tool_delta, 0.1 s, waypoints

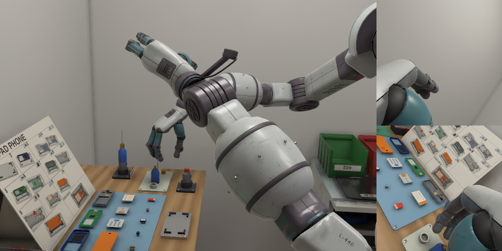R -63 511 1472, 1 100 0, -91 1 -42, 44, tips 22 26 153, 34 90 155, 9 91 154. L -52 115 1069, -1 0 100, 91 42 1, 119, tips 21 14 152, 30 -130 154, 6 -130 154. Base. Camera 630, 0 27 96, 100 -2 0

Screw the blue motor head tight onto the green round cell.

R477525505500500497501t500500500i500499499m500500499 L501500500500500500500 B500499500
